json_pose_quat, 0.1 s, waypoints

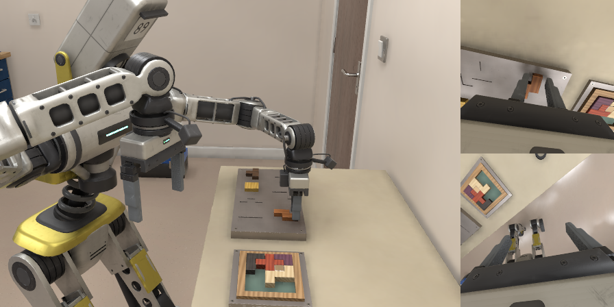R 370 -201 273, 0 0 -100, 0 -100 0, 110. L 469 250 46, 0 0 -100, 40 -92 0, 34. Base. Camera 779 -732 620, -42 83 -37, 89 46 0
{"right": {"position": [0.370, -0.201, 0.273], "rotation": [0.000, -1.000, 0.000, 0.000], "gripper": 0.110}, "left": {"position": [0.469, 0.250, 0.046], "rotation": [0.001, 0.979, 0.203, 0.002], "gripper": 0.034}, "base": [0.000, 0.000, 0.000]}

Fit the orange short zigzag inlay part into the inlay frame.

{"left": {"position": [0.469, 0.251, 0.041], "rotation": [-0.001, 0.979, 0.203, 0.002]}}
